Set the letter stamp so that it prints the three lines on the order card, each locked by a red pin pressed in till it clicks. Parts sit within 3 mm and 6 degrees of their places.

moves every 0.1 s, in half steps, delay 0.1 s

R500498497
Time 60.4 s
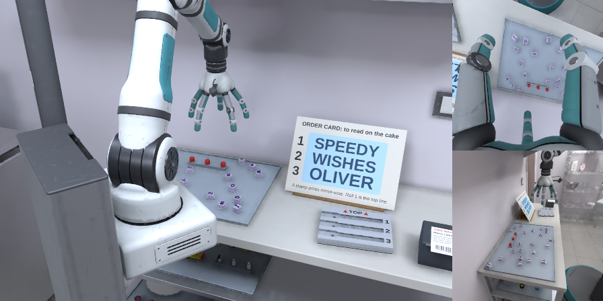C527 R491638584500600500448500585158t500410647i585472647m553573647r447573647l415472647e467529496

Ri502499499l498499499
Ri510497495l490497495
Ri519494489l481494489
Ri518494489l482494489
Ri516495489l484495489
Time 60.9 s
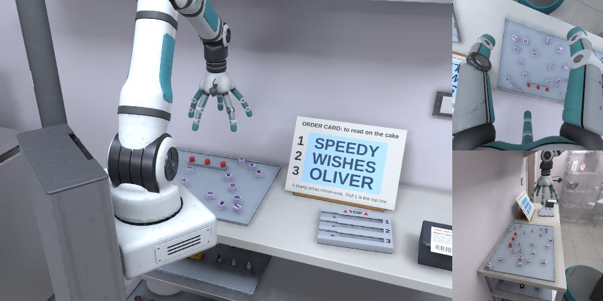C527 R491638584500600500448500585158t500410647i598468640m553573647r447573647l402468640e467529496

Ri511496491l489496491
Ri507498494l493498494
hold
hold
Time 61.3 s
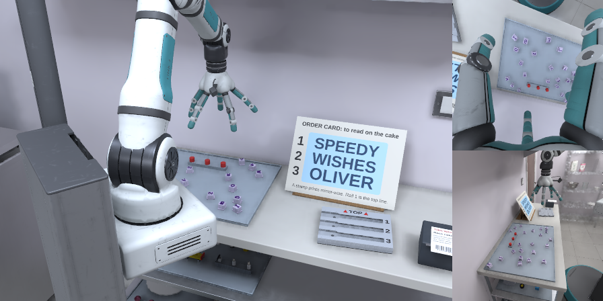C527 R491638584500600500448500585158t500410647i612464630m553573647r447573647l388464630e467529496

R498500496500496500500t500504500m498497500r502497500
R495502496500488500500t500507500m496494500r504494500
R488508498500468500500t500510500m494492500r506492500
R483516499500444500500t500510500m494492500r506492500
R479524501500426500500t500508500m494492500r506492500
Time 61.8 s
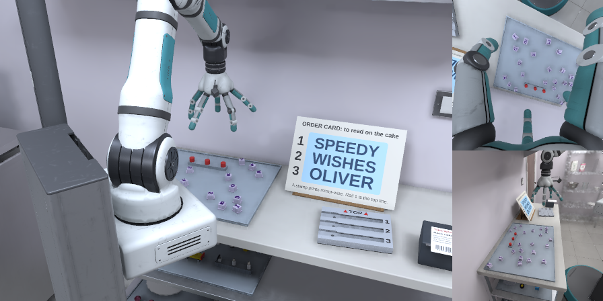C527 R489640584500600500434500575145t500419647i612464629m547565647r453565647l388464629e467530497

R476526501502416501500t500506500m494492500r506492500
R475526503502416501500t500505500m494491500r506491500
R476524501501420498500t500506500m494491500r506491500
R483518499501438498500t500507500m494491500r506491500
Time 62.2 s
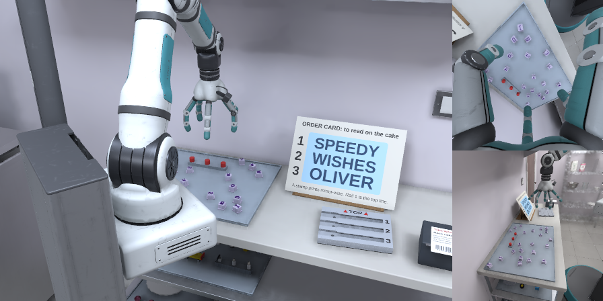C527 R485645585500600500405500531125t500427647i612464629m541556647r459556647l388464629e466531499

R488510498500464500500t500508500m493491500r507491500
R494502498500484500500t500508500m493491500r507491500
Rt500508500m493491500r507491500
R500498497t500508500m493491500r507491500
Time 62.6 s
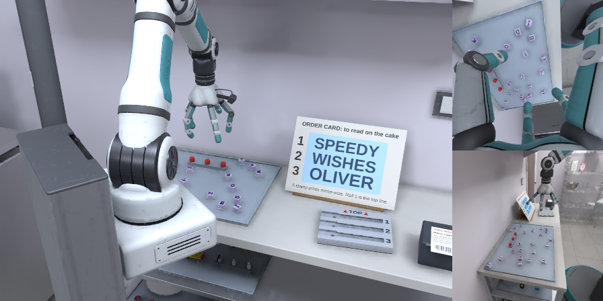C527 R482648585500600500400500499101t500437647i612464629m533545647r467545647l388464629e465531500

Rt500508500m493491500r507491500
Rt500508500m493490500r507490500
Rt500509500m493490500r507490500
R501498496t500510500m493490500r507490500
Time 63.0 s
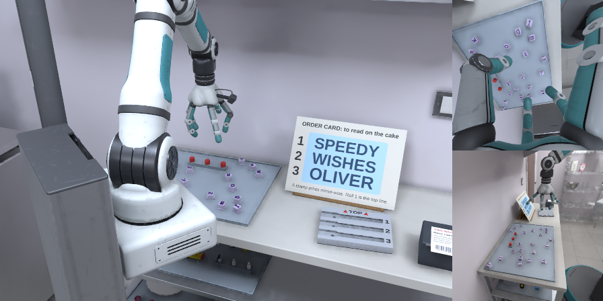C527 R482648585500600500400500499076t500447647i612464629m525535647r475535647l388464629e465531500

R499496494t500511499m493491499r507491499
R499496494t500511499m495493499r505493499
Rt500511500m497495500r503495500
Rt500511500m497496500r503496500
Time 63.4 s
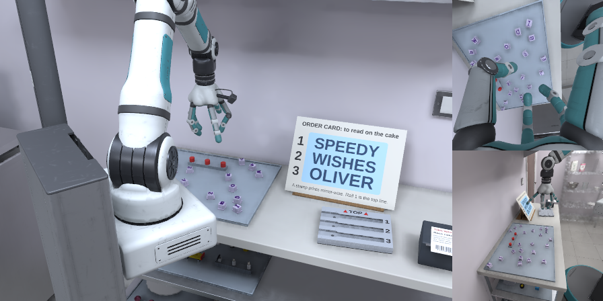C527 R482648585500600500400500499050t500460646i612464629m517524647r483524647l388464629e465531500

Rt500511500r502497500
Rt500502499m498498499r502498499
Rt500509496i497501503m494491496r506491496l503501503
R501498496t500502500i501500500m500499500r500499500l499500500
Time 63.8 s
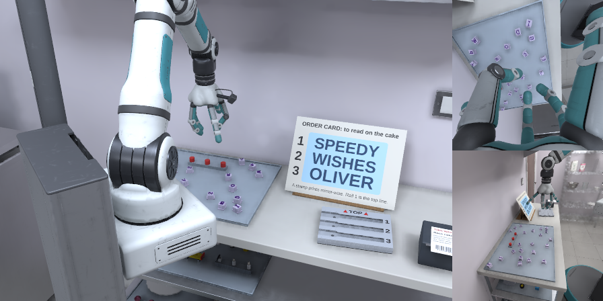C527 R482648585500600500400500499036t500472646i612464629m514520647r486520646l388464629e465531500

R502498494r499501501 B500501501
R506498492t500500502 B500502503
R510498490t500505498i499500501m497496498r503496498l501500501 B500502504
R513498487500502500500t500500501i501499499m500501500r500501500l499499499 B500503505
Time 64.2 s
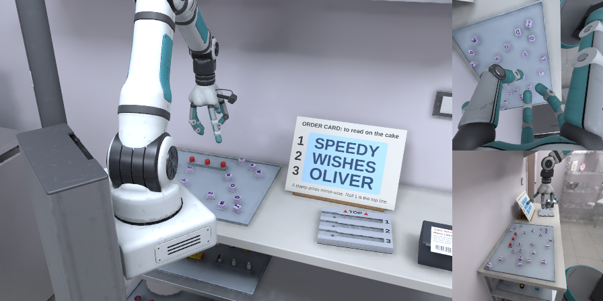C527 R482648585500600500400500499032t500474646i612464630m514518646r486518646l388464630e465531500

R517496485500504500500t500500501 B500504507
R520496485500504500500 B500505509
R524498480500504500500 B500506510
R528498479500504500500 B500507511
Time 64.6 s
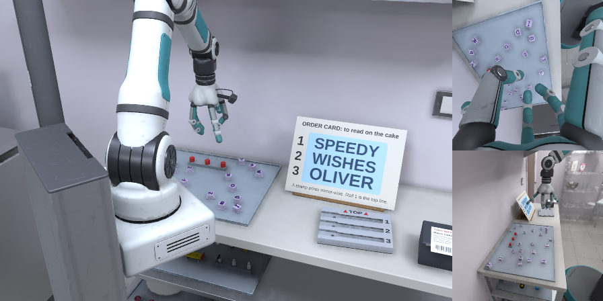C527 R483648585500600500400500499030t500476647i613463629m513519646r487519646l387463629e464530500

R530498478500504500500 B499508512
R534498476500506500500 B499508513
R535498472500506500500 B500509515
R540498470500506500500 B500509516
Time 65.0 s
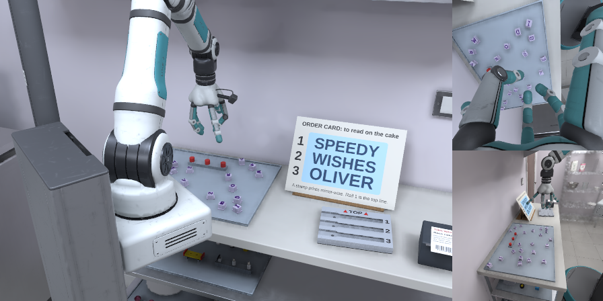C527 R482648585500600500400500499031t500476647i613463629m514519646r486519646l387463629e463529502

R543498473500506500500 B500510517
R544498468501508498500 B499511518
R548498467501508498500 B499512519
R549498465500508500500 B499512520
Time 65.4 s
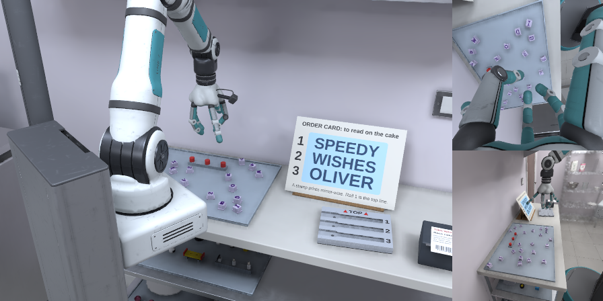C527 R482648585500600500400500499031t500476647i613463629m514519646r486519646l387463629e459528503

R550498463500508500500 B500512521
R553498463500508500500 B500513522
R557498461498508499500 B499514522
R557498461498510499500 B499514523
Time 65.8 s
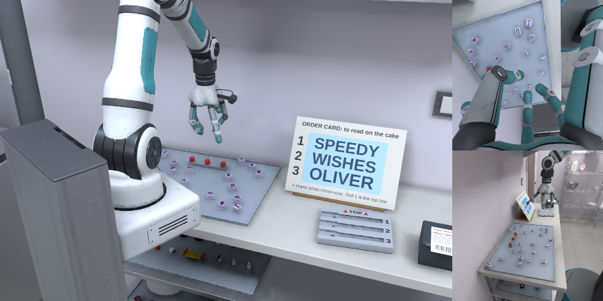C527 R482648585499600500400499499031t500476647i613463629m514519646r486519646l387463629e457527505

R556496460501510498500 B499514523
R560498458501510498500 B500514524
R562498458500510500500 B499515524
R561498459498510499500 B499515525
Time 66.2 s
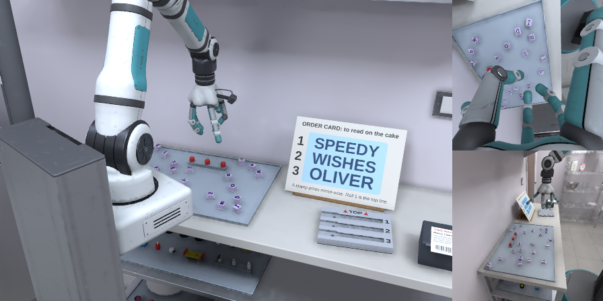C527 R482648585500600501400500499031t500476647i613463629m514519646r486519646l387463629e453526507

R560498458498510499500 B499515525
R561498457500508500500 B500515525
R564498456500510500500 B500515525
R562498458500510500500 B499515525
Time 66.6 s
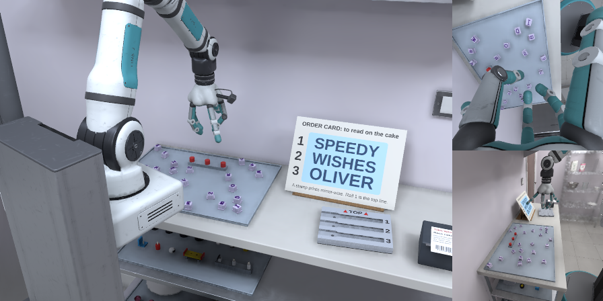C527 R482648585500600500400500499031t500476647i613463629m514519646r486519646l387463629e448525510

R562498458498510499500 B499515525
R561498457500510497500 B499515524
R560498458501510498500 B499514524
R558498460500508500500 B499514524
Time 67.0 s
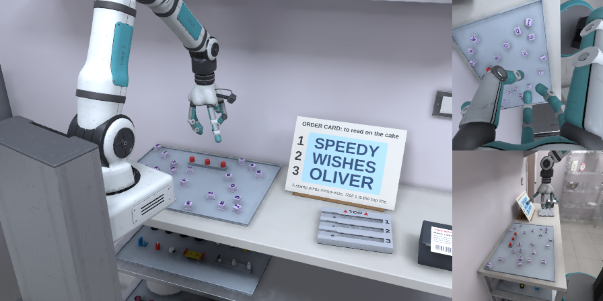C527 R482648585500600500400500499031t500476647i613463629m514519646r486519646l387463629e442525513

R560498461500508500500 B500514524
R559500463498510499500 B500514523
R556498463498510499500 B499514522
R553498463500508500500 B499513521
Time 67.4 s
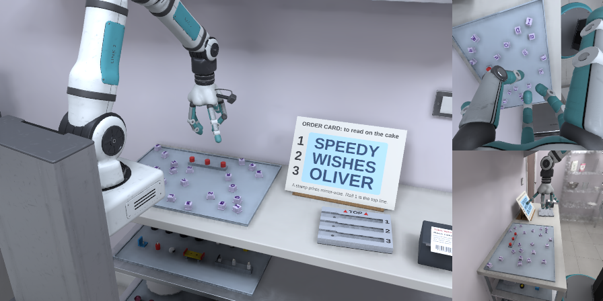C527 R482648585500600500400500499031t500476647i613463629m514519646r486519646l387463629e439525515

R550498463501508498500 B500512521
R552498465501508498500 B500512520
R549498468500508500500 B499512519
R545498470498506499500 B499511518
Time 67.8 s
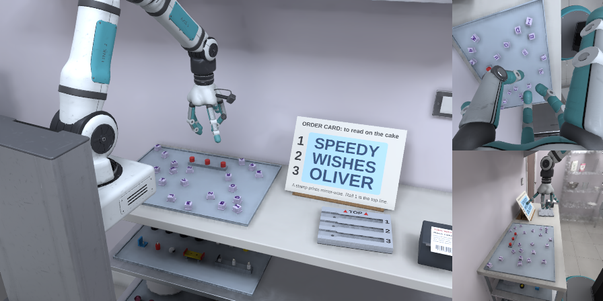C527 R482648585500600501400500499031t500476647i613463629m514519646r486519646l387463629e435525517

R541498471498506499500 B500510517
R540498473500506500500 B500510516
R539500475500506500500 B500509515
R533500475500506500500 B499508514
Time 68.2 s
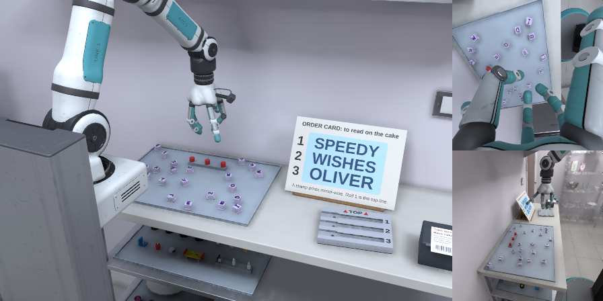C527 R481648586500600500400500498031t500476647i613463629m514519646r486519646l387463629e432525520

R530498478500506500500 B499507512
R529498480 B500507511
R525498482500504500500 B500506510
R521500486 B500505508
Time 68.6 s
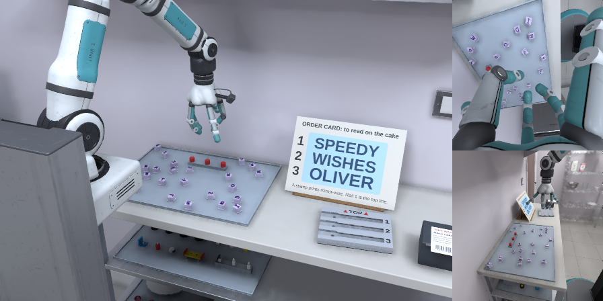C527 R481648585500600500400500498031t500476647i613463629m514519646r486519646l387463629e430525521

R517498488500502497500 B500504507
R514498489500502497500 B500503506
R509498489500502500500 B500502504
R506498492 B500502502
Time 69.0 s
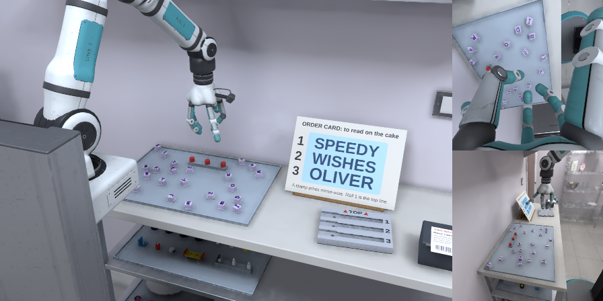C527 R481648586500600500400500498031t500476647i613463629m514519646r486519646l387463629e428526522

hold
hold
hold
hold
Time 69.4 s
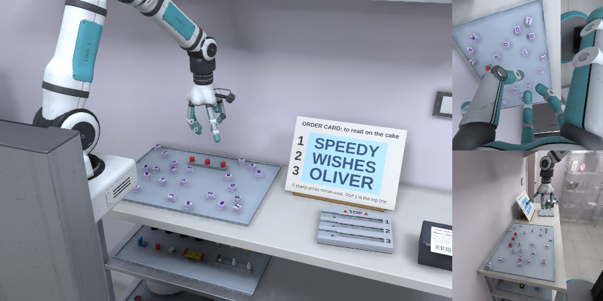C527 R481648586500600500400500498031t500476647i613463629m514519646r486519646l387463629e428526522

R500504497e500506500
R500518497e500520500
R500534497e500536500
R500546497e502544501
R500552497e505546504
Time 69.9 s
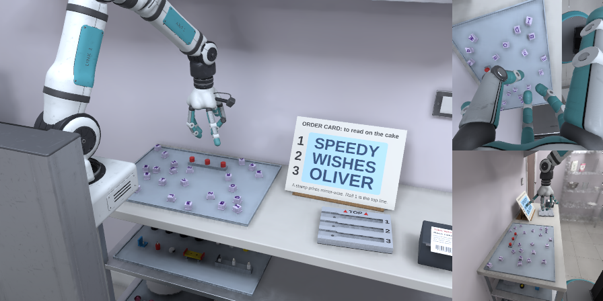C527 R481652586500600500400500498031t500476647i613463629m514519646r486519646l387463629e428530522

R500548497e503544503
R500542497e500542500
R500540497e500542500
R500538497e500542500
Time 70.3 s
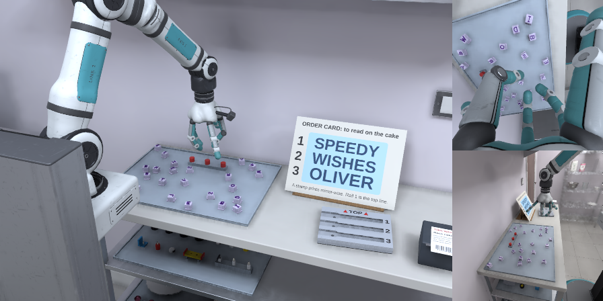C527 R481663586500600500400500498031t500476647i613463629m514519646r486519646l387463629e429539523

R500534497e498540499
R500522497e495536493
R500508497
hold
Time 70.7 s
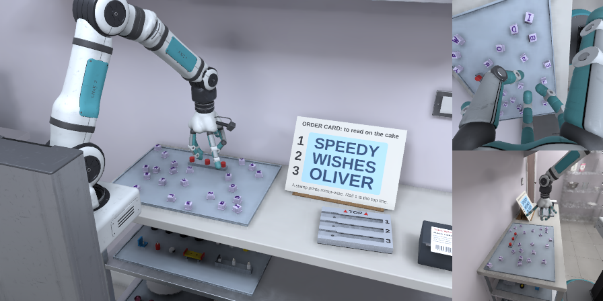C527 R481670586500600500400500498031t500476647i613463629m514519646r486519646l387463629e428548522

hold
hold
hold
R502504501
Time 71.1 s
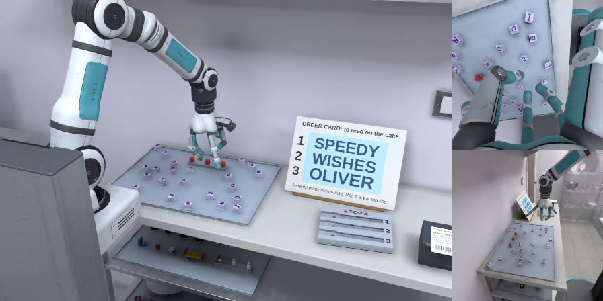C527 R481670586500600500400500498031t500476647i613463629m514519646r486519646l387463629e428548522

R505510504
R508526509500502500500
R510544510
R507566508
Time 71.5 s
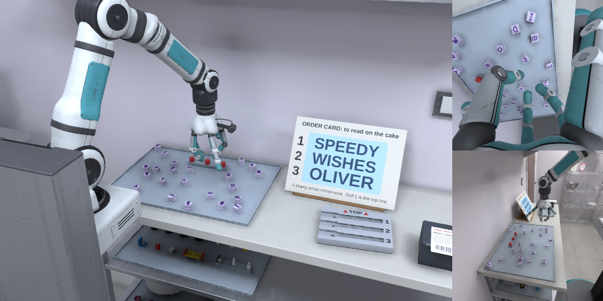C527 R482673587500600500400500499031t500476647i613463629m514519646r486519646l387463629e430550524

R503578503
R501584498
R500580497
R500568497
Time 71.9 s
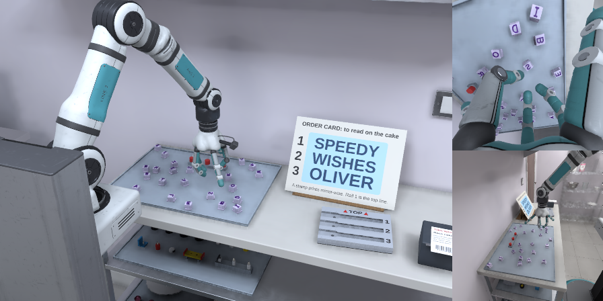C527 R483690589500600499400500499031t500476647i613463629m514519646r486519646l387463629e437555533

R500554497
R500532497
R498514499
R498504499
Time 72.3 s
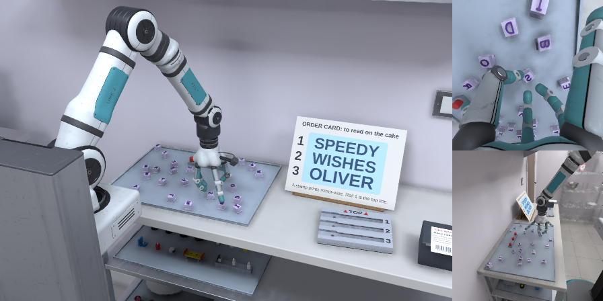C527 R483702588500600500400500499031t500476647i613463629m514519646r486519646l387463629e441561538

hold
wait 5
R498500499
hold
hold
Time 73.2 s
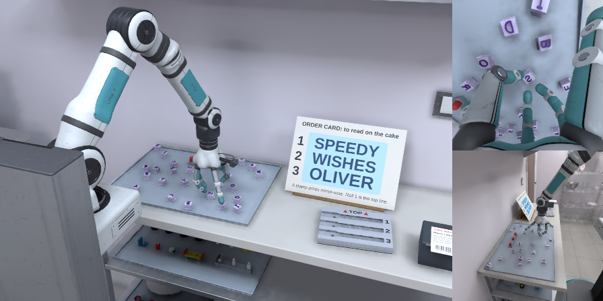C527 R483703589500600500400500499031t500476647i613463629m514519646r486519646l387463629e442561539

hold
R500500497
R498504499
R497514497
R497520497
R500524497
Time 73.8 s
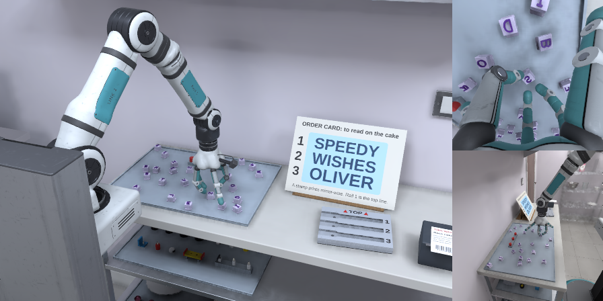C527 R482704588500600500400500499031t500476647i613463629m514519646r486519646l387463629e442562540

R500524497t500502500m500500501r500499501
R500516497t500503499m500499500r500499500
R500508497t500506497i498501502m497496498r503496498l502501502
Rt500502500i500501500m498498500r502498500l500501500
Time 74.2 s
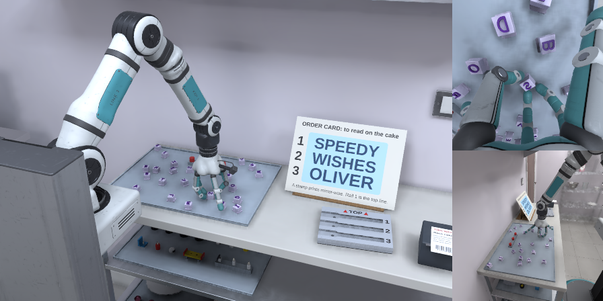C527 R482709588500600500400500499030t500478647i613463629m514519647r486519647l387463629e444564542

Rt500503501i500500499m498497501r502497501l500500499
Rr502498501
R500498500t500504500i501499499m497496500r503496500l499499499
Rt500502499m498498499r502498499
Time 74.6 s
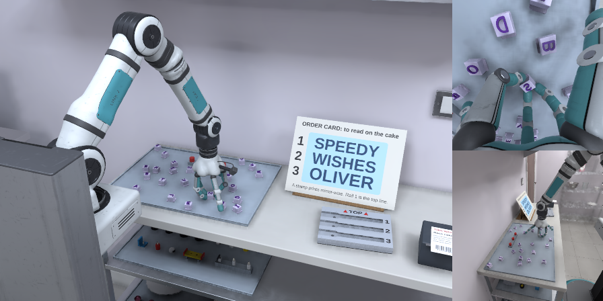C527 R482709588500600500400500499023t500481647i612464629m512516647r489516647l388464629e444564542

Rt500506497i499501502m497495497r503495497l501501502
R500490497t500506496i494502505r503495496l506502505
R504478495500502500500t500509496i494502505m496494497r504493497l506502505
R518458491500512500500t500509496i494502505m496494497r504493497l506502505
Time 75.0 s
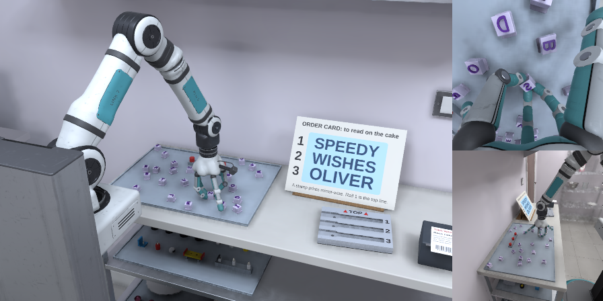C527 R482709588500600500400500499020t500482646i611464631m510515646r490515646l389464631e444564542

R535444485500522500500t500510495i494502505m496493496r504492496l506502505
R570452474500538500500t500511495i494502505m496492496r505491495l506502505
R600472462500552500500t500511494i494502504m495491495l506502504
R618490456500560500500t500512494i495502503r505490495l505502503
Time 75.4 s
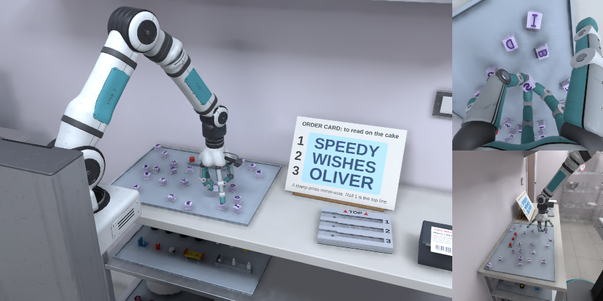C527 R490699585500600500401500516019t500483646i603466637m510515646r490514647l397466637e444561536

R623496453500564500500t500513493i495501503m495490494r506489494l505501503
R624500451500564500500t500514492i494502504m494489494r506489493l506502504
R626498453501564498500i493502504l507502504
R626498453500564497500
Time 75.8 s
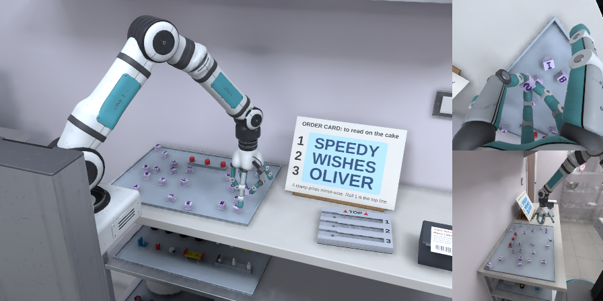C527 R517698576499600500419499559018t500483646i597468641m510515646r490514647l403468641e456566532

R623498453498562499500
R615500454498562499500i497501501l503501501
R605498459500564497500
R592498466500564497500
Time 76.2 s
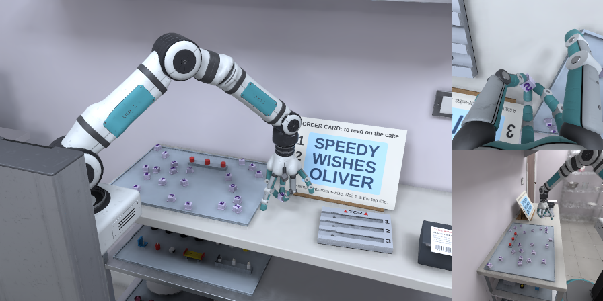C527 R546698565499600500461500592018t500483646i591470644m510515647r490514646l409470644e472579527

R577498472501562498500
R557504477500562500500
R539510483498558499500i499500500m495488493r505489494l501500500
R523518490500544497500
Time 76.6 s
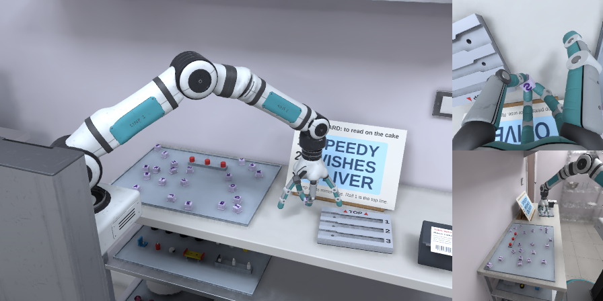C527 R562699559499600500507500600018t500483646i590471645m510515647r490514646l410471645e479589526

R512522494501530498500
R503518497500516500500
R498510499
R497504500500500497500
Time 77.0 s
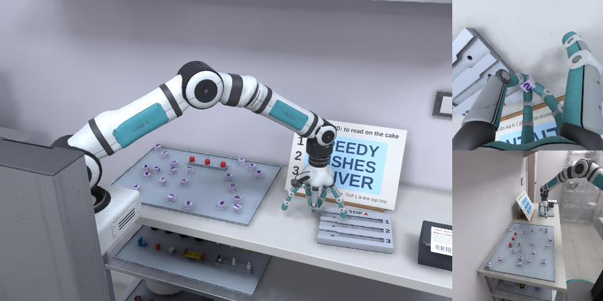C527 R565703558499600500526500597018t500483646i589471645m510514647r490514646l411471645e481592525

hold
hold
Rr504488494
hold
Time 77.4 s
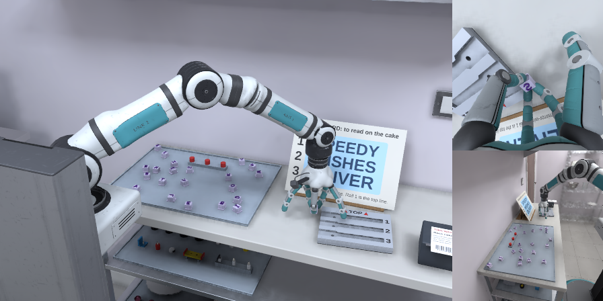C527 R565704558500600500526500597018t500483646i589471645m510514647r490514646l411471645e481592526

hold
hold
hold
R496496499m496488494
hold
